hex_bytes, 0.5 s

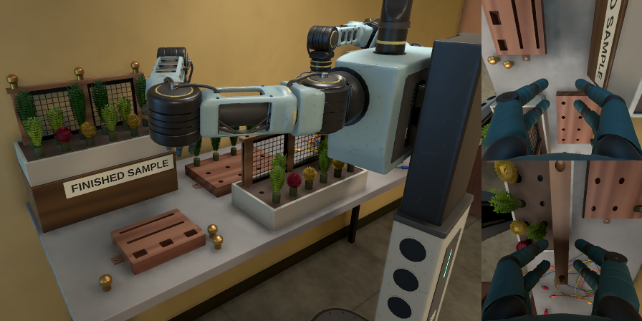R 228 338 1078, 0 100 0, -60 0 80, 37, tips 19 -27 131, 19 27 131, -19 26 131, -19 -26 131. L -161 372 909, 1 100 0, -58 0 81, 38, tips 19 27 131, 19 -27 131, -19 -27 131, -19 27 131. Base. Camera 552, 0 41 91, 100 0 0

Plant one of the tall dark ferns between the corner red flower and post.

94BB846F4800800800AA68008008008008008008008008008008008007FD7FF806800800800A88800800800800800800800800800800800800800800800
